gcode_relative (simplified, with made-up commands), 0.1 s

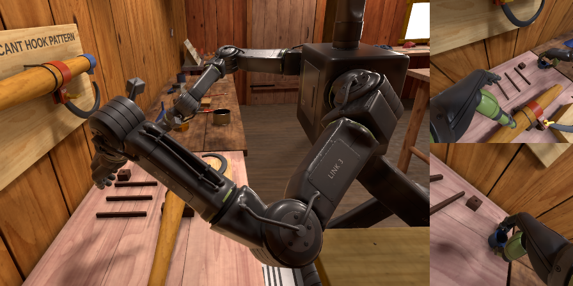R 600 -81 780, 17 1 -98, 98 8 17, 32, tips 15 23 124, 25 71 125, 6 70 125, -10 41 62, -21 40 56. L 525 253 918, -24 -51 -82, -96 22 15, 96, tips 15 12 123, 21 -106 124, 4 -106 125, -13 -107 122, -28 -104 102. Base. Camera 294 761 1232, 9 -90 -43, -100 -7 -5

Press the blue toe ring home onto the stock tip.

T1 G91 G1 X-0.6 Y-0.1 Z0.9 A0.1 B0.3 C0.0 S17.6
T1 M100 (little) -0.7 -0.1 -1.2
